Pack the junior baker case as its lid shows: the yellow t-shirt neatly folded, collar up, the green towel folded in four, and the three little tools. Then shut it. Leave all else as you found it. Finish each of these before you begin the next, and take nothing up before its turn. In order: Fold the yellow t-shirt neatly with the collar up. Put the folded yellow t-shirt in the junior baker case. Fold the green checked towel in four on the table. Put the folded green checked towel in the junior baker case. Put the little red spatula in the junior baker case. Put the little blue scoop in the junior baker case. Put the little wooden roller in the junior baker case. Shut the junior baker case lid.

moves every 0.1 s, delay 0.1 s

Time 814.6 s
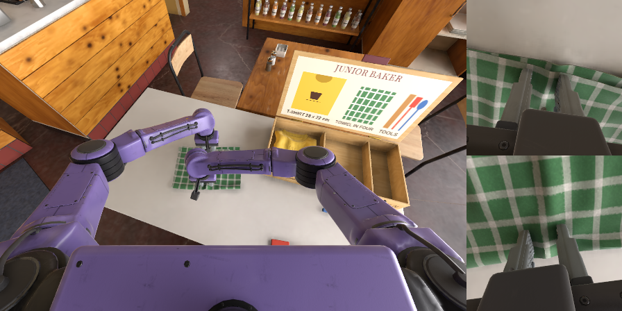C561 R471680318500600507600500499026e550604300 L471680358500600500600500499026e416597301 E500560

R500502500500500500497 L499502499500500500497
hold
R500502500500500500497 L499502500500500500497
L499502500
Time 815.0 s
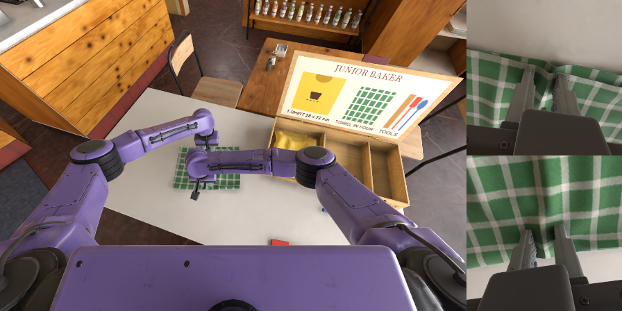C561 R471680318500600507600500499021e550604300 L471680357500600500600500499021e415597301 E500560

R500502500500500500497 L499502500500500500497
hold
R499502500500500500497 L499502500499500500497
hold
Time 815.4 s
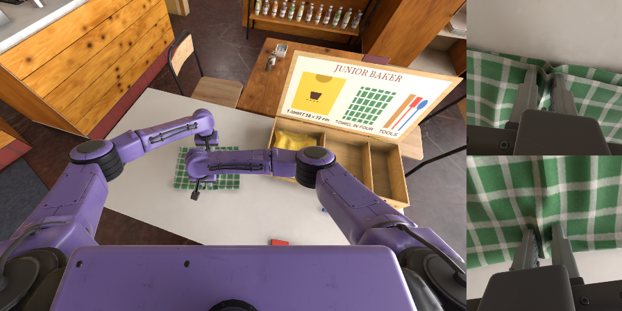C561 R471680318500600507600500499016e550604300 L471680357500600501600500499016e415597301 E500560

R499502500500501500497 L499502500499500500497
R500502500
R500502500500500500497 L498502500500500501497
hold
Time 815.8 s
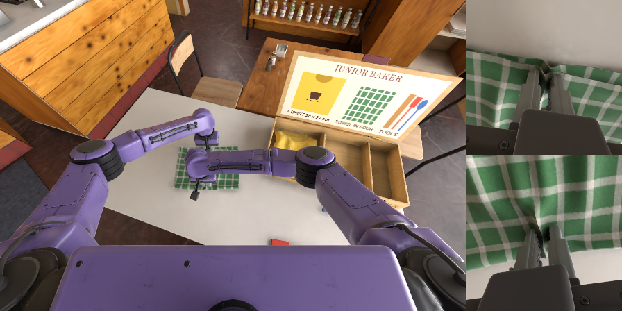C561 R471680318500600507600500499011e550604300 L471680357500600500600500499012e415597301 E500560

R500502500500500500497 L499502501500500500497
hold
R500502500500500500497 L499502500500500500497
L499502500
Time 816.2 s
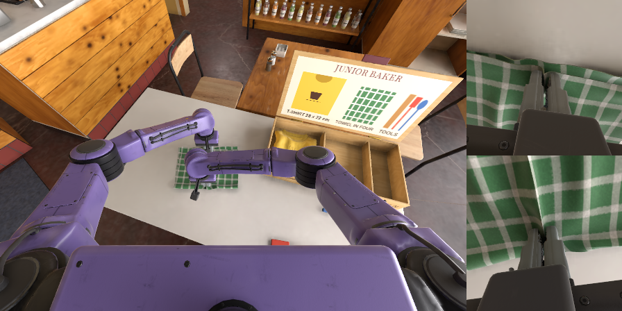C561 R470680318500600507600500499002e550604300 L471680357500600500600500499003e415597301 E500560

hold
hold
hold
L499502500499500500496
hold
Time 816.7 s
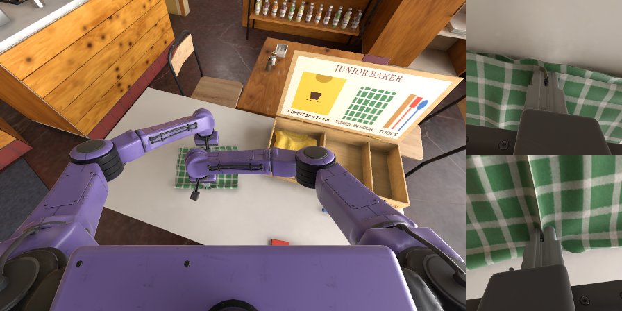C561 R470680318500600507600500499002e550604300 L471680357500600501600500499002e415597301 E500560

hold
L499502500500500500508
hold
hold
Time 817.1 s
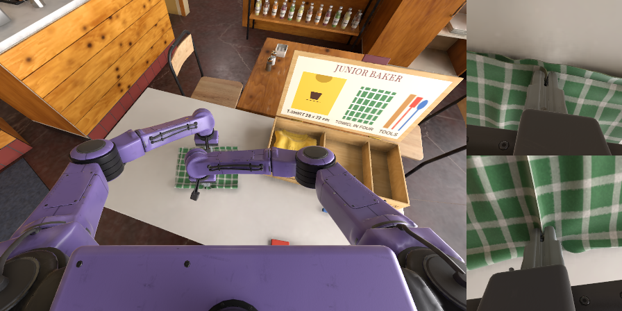C561 R470680318500600507600500499002e550604300 L471680357500600500600500499003e415597301 E500560

hold
hold
L499502500500499501490
hold
hold
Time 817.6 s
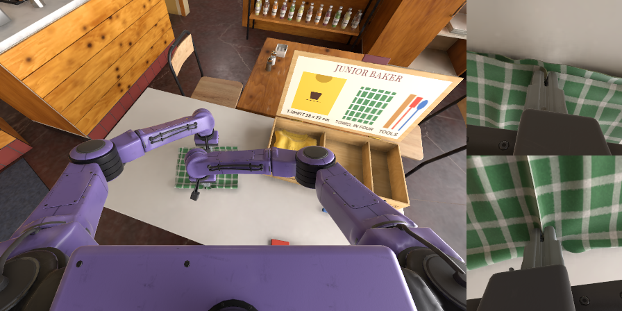C561 R470680318500600507600500499002e550604300 L471680357500600501600500499002e415597301 E500560

L499502500499500500500
hold
hold
hold
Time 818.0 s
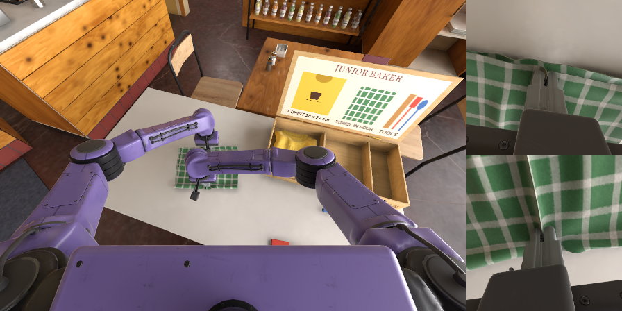C561 R470680318500600507600500499002e550604300 L471680357500600500600500499002e415597301 E500560

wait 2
R500499501 L499499500
R500496501 L499496500
R500491501 L499491500
R500486500e503496502 L500486500
R501483499e504495503 L501483500
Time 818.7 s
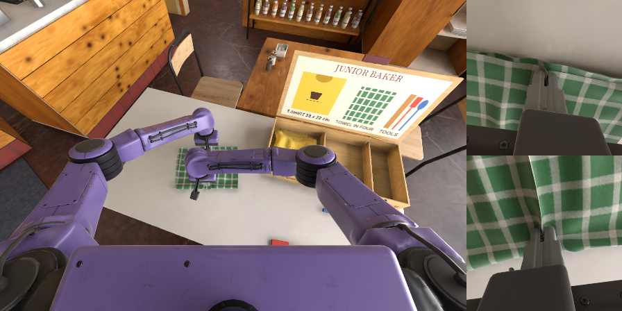C561 R471678318500600507600500499002e551603300 L471678357500600500600500499002e414595301 E500560

R501482499e504495503 L501481500
R500482500 L500481500
R500482500 L500481500
R500483500 L500483500
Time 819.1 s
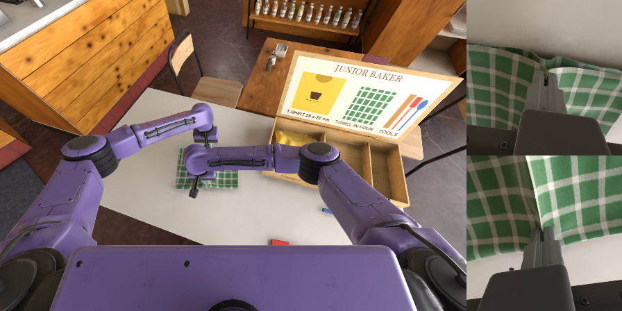C561 R471672318500600507600500499002e552600302 L471672357500600500600500499002e412592302 E500560

R500484500 L500484499e496496500
R500487500 L500486500
R500490500 L500490500
R500494500 L500494500
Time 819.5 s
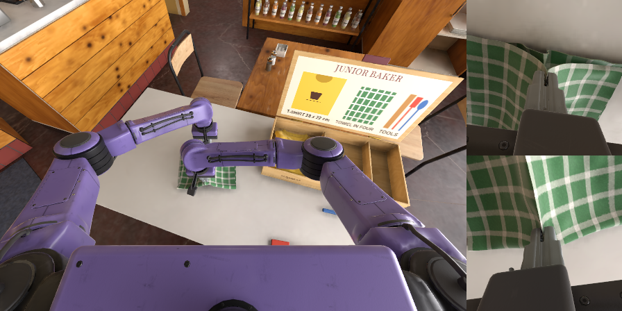C561 R471667318500600507600500499002e553598303 L471667357500600500600500499002e411591302 E500560

hold
hold
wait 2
R500502499 L500503500
R500505500 L500505500
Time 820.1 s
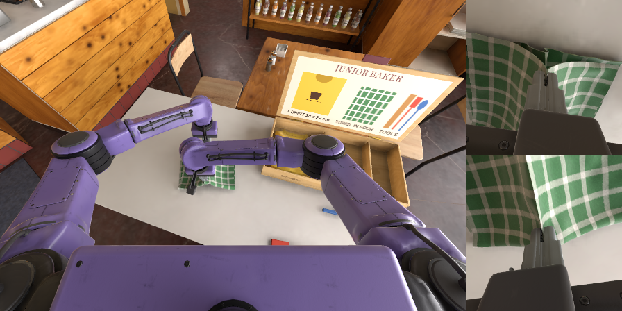C561 R471665318500600507600500499002e553597303 L471665357500600500600500499002e411590302 E500560

R500508500 L500508500
R500510500e498507497 L499510500
R500512499e499509496 L499512500
R500513499 L499513500
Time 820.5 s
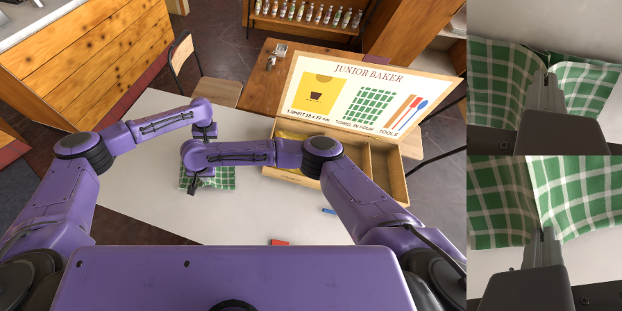C561 R471668318500600507600500499002e552599302 L471668357500600500600500499002e412592302 E500560

R500513500 L500513500
R500512500 L500512500
R500510500 L500510500
R500508500 L499507500
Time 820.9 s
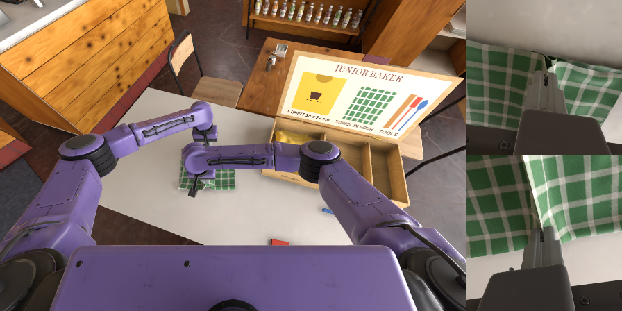C561 R471673318500600507600500499002e552601301 L471673357500600500600500499002e413593302 E500560

L500504500
hold
hold
hold
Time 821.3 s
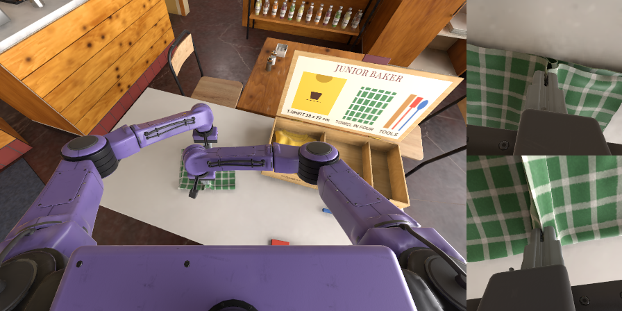C561 R471674318500600507600500499002e551601301 L471674357500600500600500499002e413594302 E500560

L500500500500500500534
hold
hold
hold
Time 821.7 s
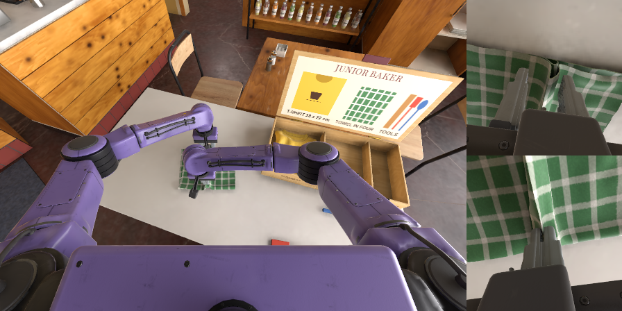C561 R471674318500600507600500499002e551601301 L471674357500600500600500499036e413594302 E500560

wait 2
L500501499
L500503499
L500505499
L500507500
L500508499
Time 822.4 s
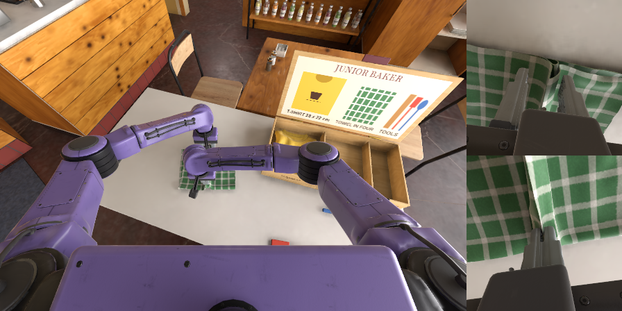C561 R471674318500600507600500499002e551601301 L471675357500600500600500499036e414594302 E500560

L500508499e502507498
L501507499
L501505500
L501503500
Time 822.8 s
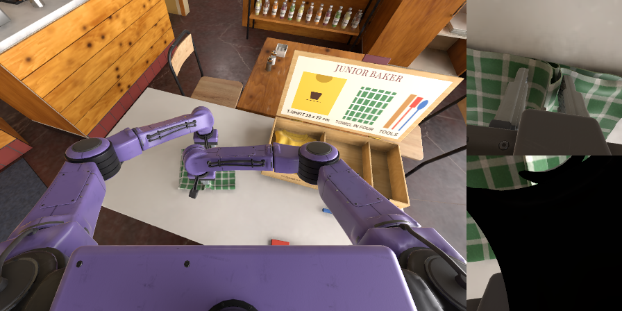C561 R471674318500600507600500499002e551601301 L471678357500600500600500499036e414596301 E500560

hold
hold
hold
L502501500
L503502500
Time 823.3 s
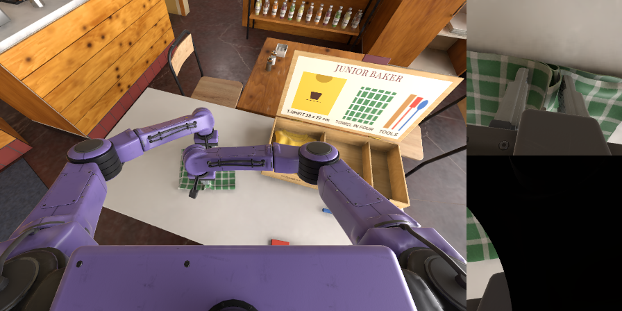C561 R471674318500600507600500499002e551601301 L471679357500600500600500499036e415597301 E500560

hold
hold
hold
L500500500500500500497
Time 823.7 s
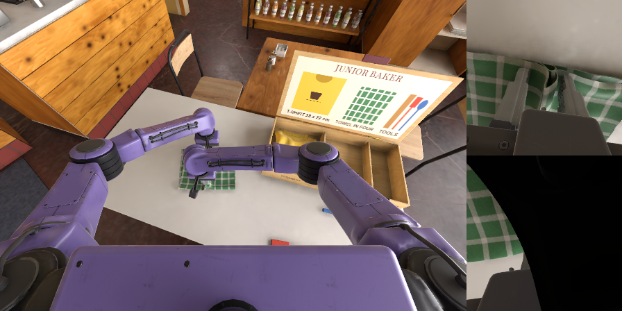C561 R471674318500600507600500499002e551601301 L472679357500600500600500499036e415597301 E500560

hold
L500500500500500500497
hold
L500499500500500500497
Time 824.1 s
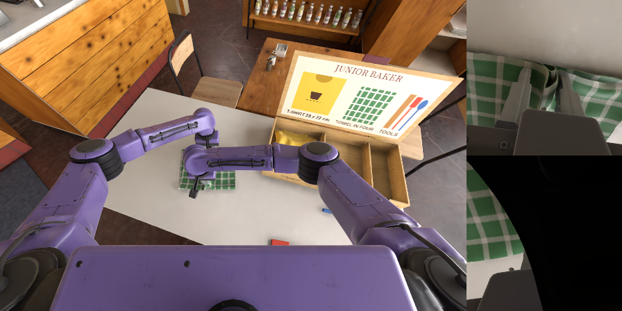C561 R471674318500600507600500499002e551601301 L472679357500600500600500499030e415597301 E500560

hold
L500500500500500500497
hold
L500500500500500500497
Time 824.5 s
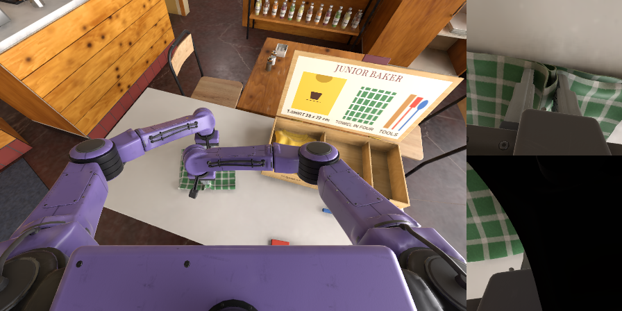C561 R471674318500600507600500499002e551601301 L472679357500600500600500499024e415597301 E500560

hold
L500500500500500500497
hold
L500500500500500500497
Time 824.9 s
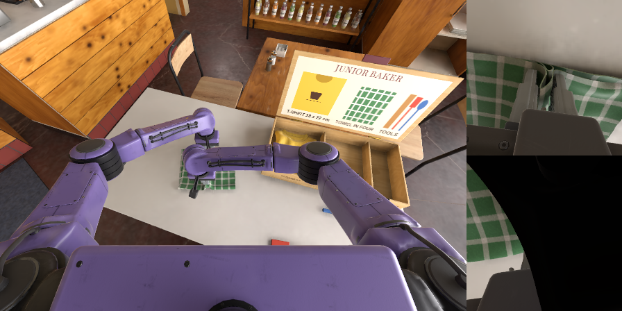C561 R471674318500600507600500499002e551601301 L472679357500600500600500499018e415597301 E500560

hold
L500499500500500500497
hold
L500500500500500500497
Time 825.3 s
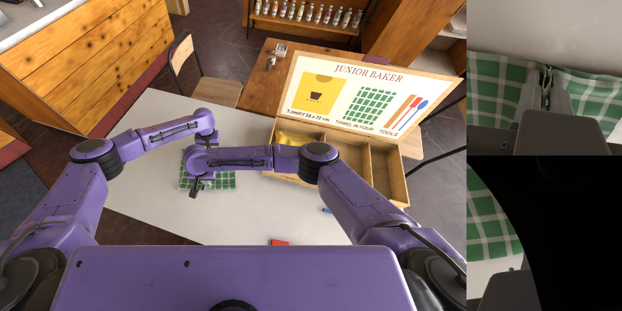C561 R471674318500600507600500499002e551601301 L472679357500600500600500499012e415597301 E500560

hold
L500500499500500500497
hold
L500500500
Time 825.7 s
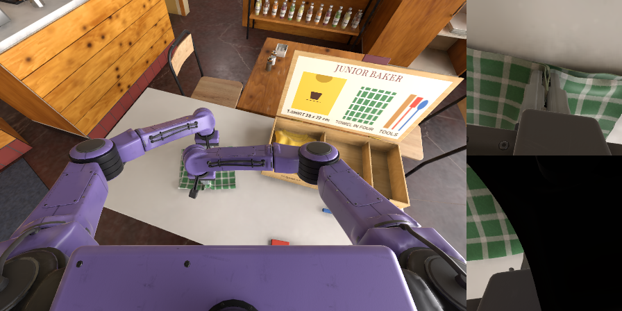C561 R471674318500600507600500499002e551601301 L472679357500600500600500499007e415597301 E500560

hold
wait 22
R500497500 L500497500
R500493500 L500493500
R501489500e503497502 L500488500
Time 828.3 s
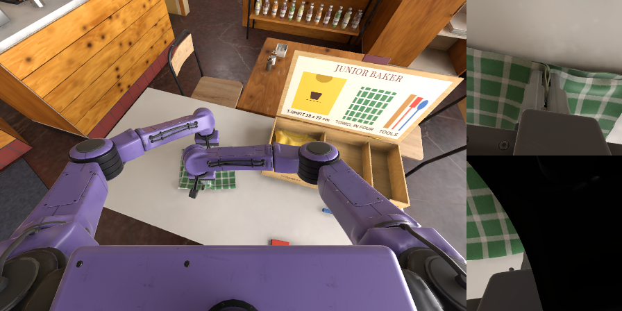C561 R471673318500600507600500499002e552601302 L472678357500600500600500499007e415596301 E500560

R501486500e503496502 L500485499
R501483500e503494503 L500482500
R500481500e502492504 L500481500
R500481500 L500481500
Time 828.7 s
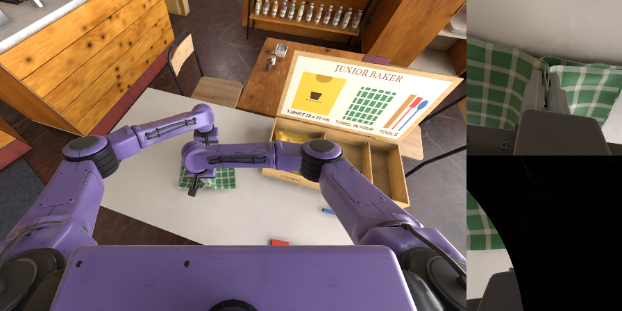C561 R471668318500600507600500499002e553599303 L472673357500600500600500499007e413593302 E500560

R500483500 L500483500
R500486500 L500486500
R500489500 L500489500500500500500
L500493500
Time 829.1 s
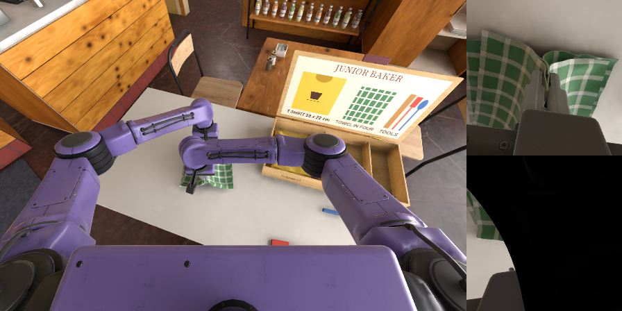C561 R471662318500600507600500499002e553596304 L472667357500600500600500499007e412590302 E500560

R500497500
hold
hold
R500504500 L500504500
R500508500 L500508499e501506498
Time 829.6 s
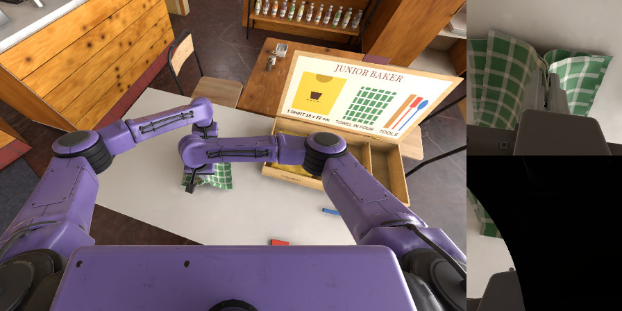C561 R471662318500600507600500499002e553595304 L472666357500600500600500499007e412590302 E500560

R500511499 L500512499e502510497
R500511500 L500511500e503508498
R500508499 L501508500
hold
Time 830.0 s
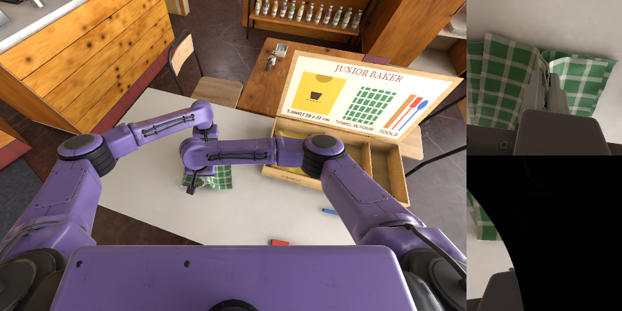C561 R471666318500600507600500499002e553597303 L472671357500600500600500499007e413593302 E500560

hold
hold
hold
R500500501500500500532 L500499500500500500533
hold
